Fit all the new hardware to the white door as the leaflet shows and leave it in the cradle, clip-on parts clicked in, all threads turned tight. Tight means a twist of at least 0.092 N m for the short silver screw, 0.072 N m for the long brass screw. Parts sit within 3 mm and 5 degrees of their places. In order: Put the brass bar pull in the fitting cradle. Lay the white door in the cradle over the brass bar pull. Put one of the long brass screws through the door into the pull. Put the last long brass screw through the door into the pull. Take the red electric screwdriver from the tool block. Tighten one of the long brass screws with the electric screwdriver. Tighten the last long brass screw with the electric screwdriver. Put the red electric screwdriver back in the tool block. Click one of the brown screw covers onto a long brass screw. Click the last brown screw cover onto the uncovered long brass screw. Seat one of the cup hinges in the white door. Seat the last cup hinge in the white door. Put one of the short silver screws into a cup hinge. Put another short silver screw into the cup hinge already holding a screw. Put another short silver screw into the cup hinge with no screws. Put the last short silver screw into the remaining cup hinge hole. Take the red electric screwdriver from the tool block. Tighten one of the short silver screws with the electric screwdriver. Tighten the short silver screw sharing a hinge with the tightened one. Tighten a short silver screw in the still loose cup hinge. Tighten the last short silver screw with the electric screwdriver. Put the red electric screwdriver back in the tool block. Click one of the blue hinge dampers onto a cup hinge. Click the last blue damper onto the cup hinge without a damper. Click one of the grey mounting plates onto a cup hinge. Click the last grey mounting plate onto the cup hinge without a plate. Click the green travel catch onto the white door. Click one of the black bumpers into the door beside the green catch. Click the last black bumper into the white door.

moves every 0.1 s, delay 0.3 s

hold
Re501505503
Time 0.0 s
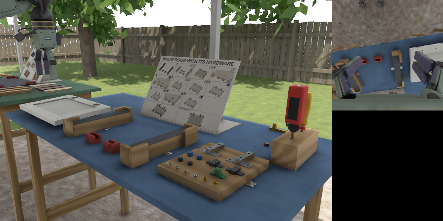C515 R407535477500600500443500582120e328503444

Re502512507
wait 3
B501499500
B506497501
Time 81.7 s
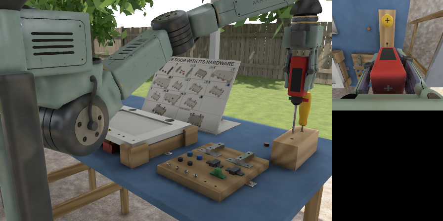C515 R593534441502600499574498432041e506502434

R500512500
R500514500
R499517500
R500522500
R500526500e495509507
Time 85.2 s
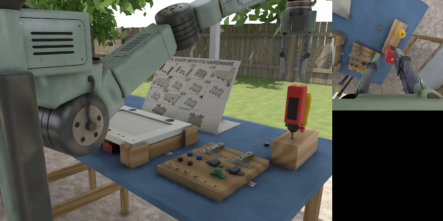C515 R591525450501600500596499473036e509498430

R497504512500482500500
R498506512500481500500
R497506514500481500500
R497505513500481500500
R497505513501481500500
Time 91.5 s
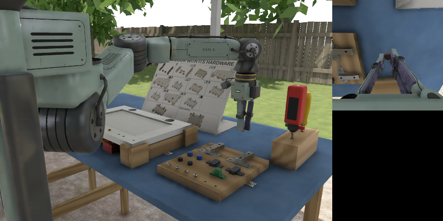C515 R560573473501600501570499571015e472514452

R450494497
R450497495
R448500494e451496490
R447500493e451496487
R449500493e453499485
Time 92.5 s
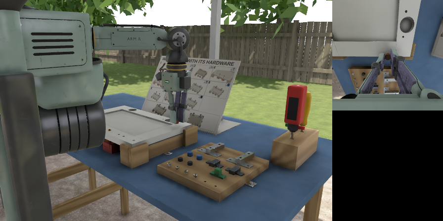C515 R505567468500600501570499571015e418508441

R447500493e459507468
R449500494e463506467
R451500494e466507466
R451500494e469508465
R458502494e475508469
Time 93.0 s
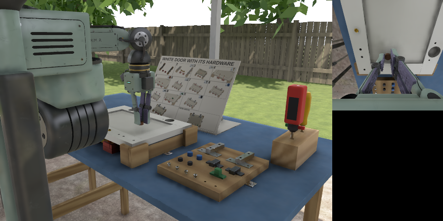C515 R474567464500600501570499571015e395511424

R469504496e483506477
R483504498
R494503500
R499501500
hold
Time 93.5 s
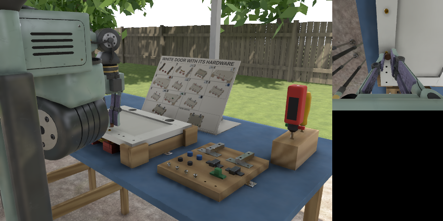C515 R457568461500600500570500571015e383515410

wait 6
R500501500
R500503500
R500504500
R500505500
R500505500
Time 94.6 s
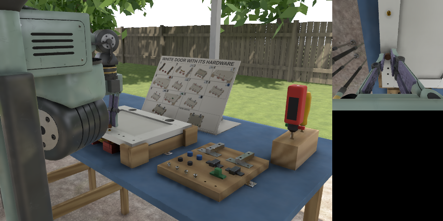C515 R457569461500600500570500571015e383515410

R500505500
R500507500
R500509500500500500500
R500510500
R500510499
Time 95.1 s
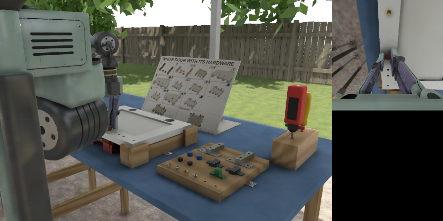C515 R457570462500600501570499571015e383516410

R500512499
R500515499
R500501501500500500500
R500501500499500500500
hold
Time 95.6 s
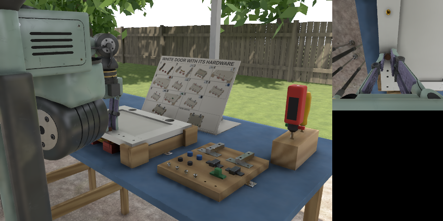C515 R457571462500600502570499571015e383517410

hold
hold
hold
R500501499499500500513
hold
hold
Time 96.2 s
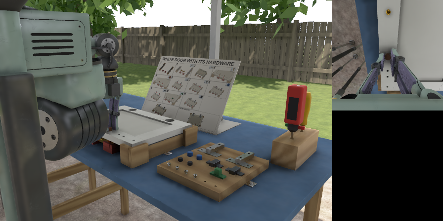C515 R457571462500600501570499571015e383517410

hold
R500498500
R500490500
R501485500500500500508
R507486502499500499500
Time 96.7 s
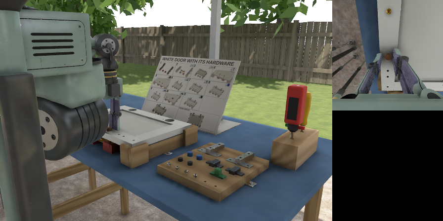C515 R457571461500600500570500571028e383517410

R515491505498500498500e509494512
R522494507497500498500e513494518
R527495508497500497500e515497521
R524496507497500497500e513499518
R518497505498500498500
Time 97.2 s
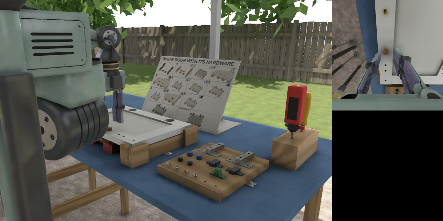C515 R461565463502600499570500571036e387514415

hold
R502500500500500499500
R500500500
hold
hold
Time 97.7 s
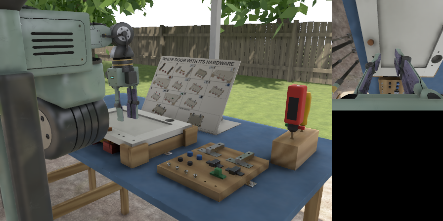C515 R471564466505600495570500571036e391514421

B501502500
B502506500
B504511500
B506515500
B507519500
B509523499
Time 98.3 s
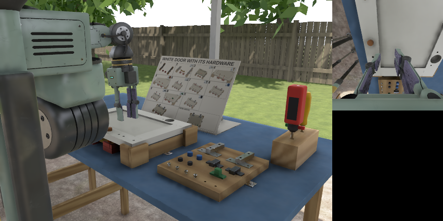C515 R470564467506600495570500571036e390514423

B510526499
B511530500
B512533500
B513535500
B514537499
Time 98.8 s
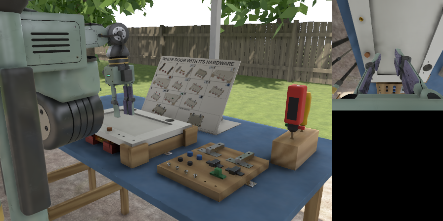C515 R465564479506600495570500571036e384514436

B515538499
B516541499
B516542500
B517544500
B517543500
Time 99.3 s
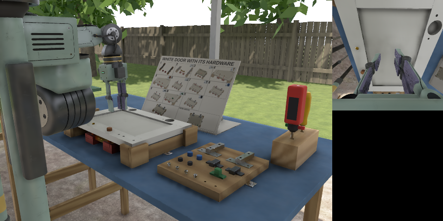C515 R456564498506600495570500571036e376514456

B517544499
B516543499
B516543499
B515541500
B515540500
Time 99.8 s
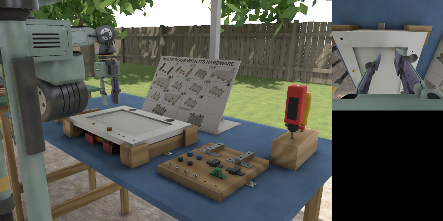C515 R446564521506600495570500571036e365514480

B515538499
B514536499
B512532500
B511529500
B510527499
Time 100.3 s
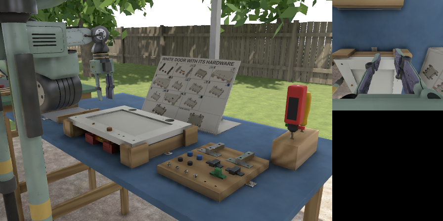C515 R436564543506600495571500571036e356514501

B509523499
B507518500
B506515500
B504511500
B503507500
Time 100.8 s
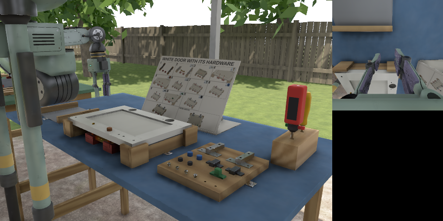C515 R430564558506600495571500571036e350514514

hold
hold
hold
hold
hold
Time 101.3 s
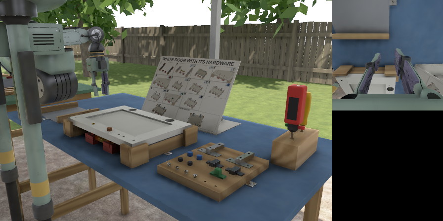C515 R428564561506600495571500571036e349514517

R509502507
R519503515
R529505523e526500527
R534506528e532498529
R538506531e536499530
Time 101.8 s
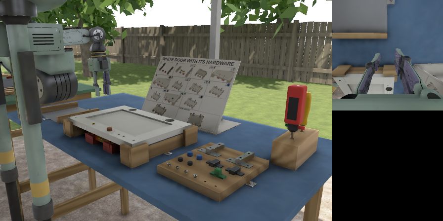C515 R432564564506600495571500571036e352515521

R539506531e539502530
R539507531e540503527
R539507532e542504525
R539506532e544505523
R540506531501499500500e545506520
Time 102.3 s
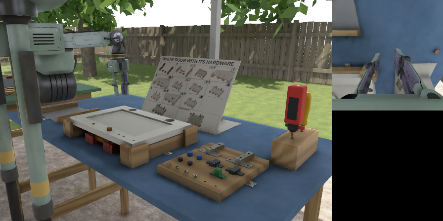C515 R452568580505600494571501571036e372515538

R540507531e546507517
R538507531e547507514
R538506531e550509512
R535506529e549507508
R529505523
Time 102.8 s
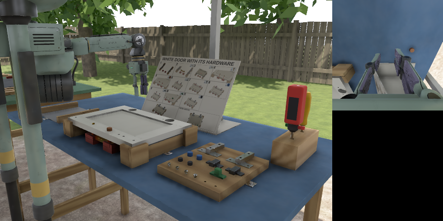C515 R474571598505600493570501571036e398519548

R520503517
R510502509
hold
R500500501
hold
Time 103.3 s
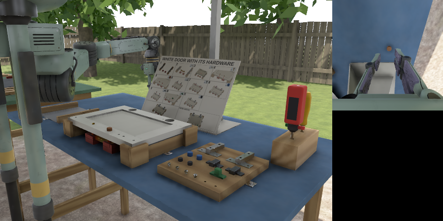C515 R487574608505600494570501571036e418522551

hold
hold
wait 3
R500508500
R499518500
R499523500
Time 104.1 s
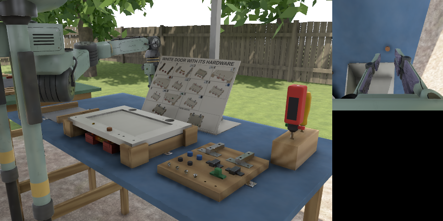C515 R487574608505600495570500571036e418522551

R500523500e496509501
R500521499e497507501
R499517500
R500510500
hold
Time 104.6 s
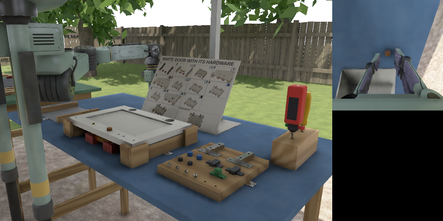C515 R487585608505600494570500571036e416527552

hold
R500500500
hold
hold
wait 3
R500500500500500500472
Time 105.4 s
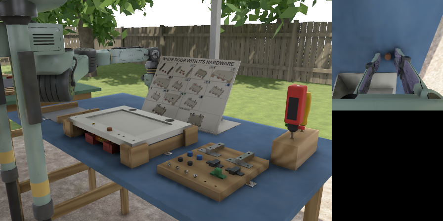C515 R487587608505600494570500571036e416528552

hold
hold
hold
hold
hold
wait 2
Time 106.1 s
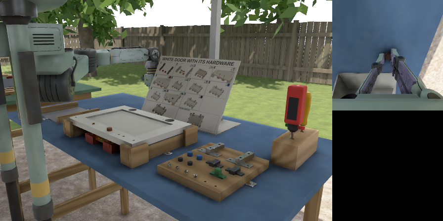C515 R487587608505600494570500571015e416528552

R500497500
R500493500
R496489496
R490487490
R481484483
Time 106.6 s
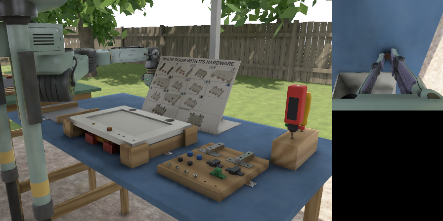C515 R487586608505600495570500571015e416528552

R472482475e458485493
R467481470e454483490
R466480468e453484486
R465480467e456486485
R466480468499500501500e460487483
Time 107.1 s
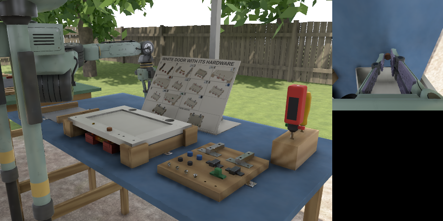C515 R476577598506600496570499571015e398521549

R466480466e461488481
R468481464e463488479
R476484461e469488480
R488489455e477490483
R501494451e486491488
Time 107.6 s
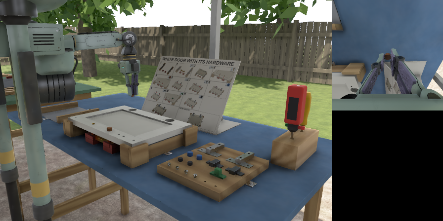C515 R458566579505600496570499571015e375514539

R509498451499501501500e494492493
R513500451e499492496
R514500450e502495499
R514499452e505507506
R514500452500500500500e508507508
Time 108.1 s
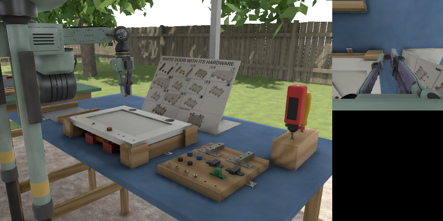C515 R458563553504600496571500571015e368508532

R512500459
R509500469
R506500480
R503500492
hold
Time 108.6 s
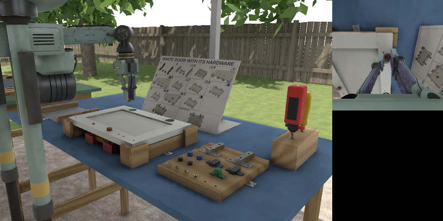C515 R464563530504600497571499571015e372508535

R500500500
hold
B497499500
B488496500
B475491500
B463487500
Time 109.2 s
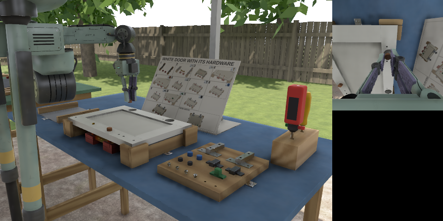C515 R465563529504600496571500571015e372508535

B453484501
B446481501
B442480500
B442480500
B446481501
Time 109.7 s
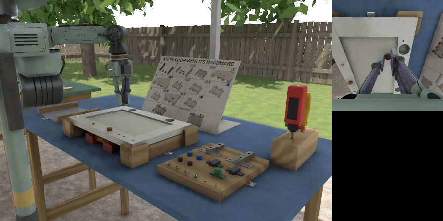C515 R455564509504600496571500571015e362508515

B453484501
B461487500
B471490500
B484494500
hold
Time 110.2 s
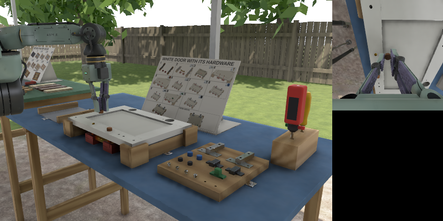C515 R443563483504600497570499571015e349508488

hold
hold
hold
hold
hold
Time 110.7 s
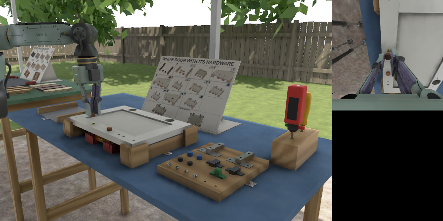C515 R440563478504600496570500571015e347508484

R500505501
R499510501
R500512502
R500511502
R500506500
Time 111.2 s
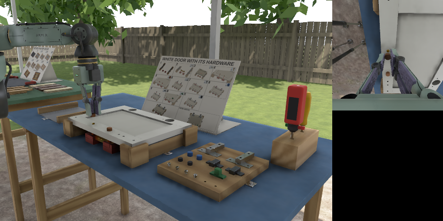C515 R440565478504600496570500571015e347510485

hold
hold
hold
hold
hold
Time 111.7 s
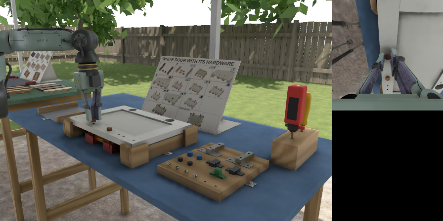C515 R440568479504600496570500571015e347511485

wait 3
R500501500
R499503500
R499505500500499501500
R500505500
R500505500500500500500
R500505500
R500505500
R500508500e500500500
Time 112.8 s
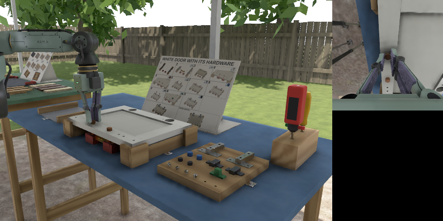C515 R440570479503600497570500572015e347512485

R500510500
R500511499
R500514499
R500515499
R500500501
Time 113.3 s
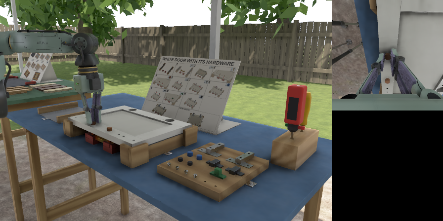C515 R440571479504600497570499571015e347512485

R500498500
R500498500
hold
hold
hold
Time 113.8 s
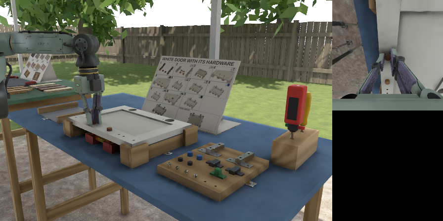C515 R440571479504600496570500571015e347512486

R500500500500500500513
hold
hold
hold
hold
hold
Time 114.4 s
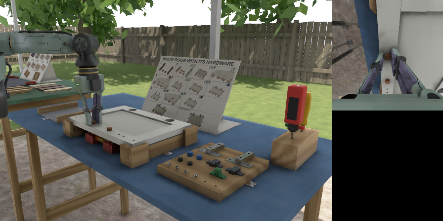C515 R440571479504600496570500571026e347512486

R500494500502500502500
R500488499504500504472
R500491499
hold
hold
hold
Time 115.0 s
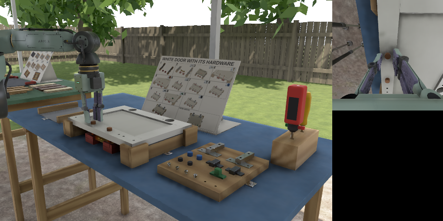C515 R440568479500600500570500571024e350508485

hold
hold
hold
R500501500
R500503500
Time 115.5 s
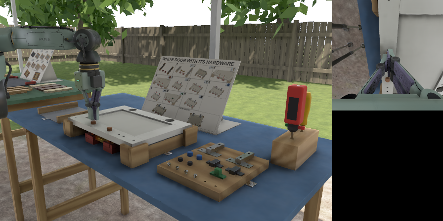C515 R440568479500600500570500571000e350508485

R500505500
R500505500
R500505500
R500505500
R500507500e501499500
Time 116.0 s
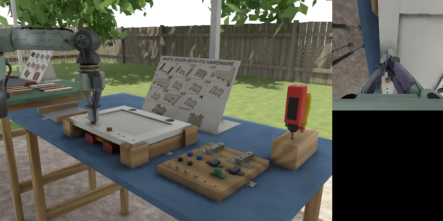C515 R440570479500600500570500571000e350509486

R500509500
R500510500
R500512500
R500515500
R500517500
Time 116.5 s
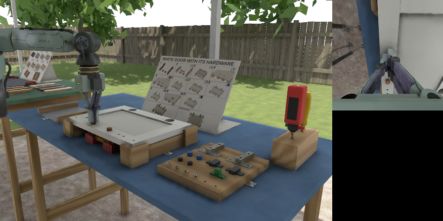C515 R440570479501600500570499571000e349509486

R501501501
hold
hold
hold
hold
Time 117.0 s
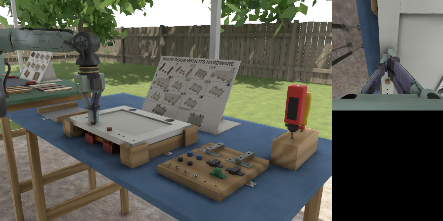C515 R440570479500600500570500571000e350509486

hold
R499491499500500501522
R501482499500501501526
R509485497500504500500e509492502
R518494494500508500500e518493507
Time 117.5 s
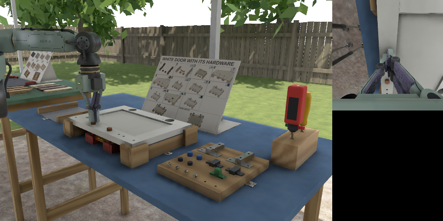C515 R440570479500600500570500571000e350509486

R528499491500513500500e530497513
R534501488499516500500e538501516
R538502487499517500500e542503516
R539503486500518500500e544501513
R538503487500518499500e543503510
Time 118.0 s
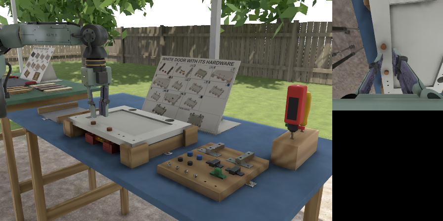C515 R449565476499600500580501560032e363506491

R539502487499518499500e543504508
R539502487499518499500e544505506
R539502486500518499500e544504503
R538502487500518499500e542505501
R538502487500518499500e542507499
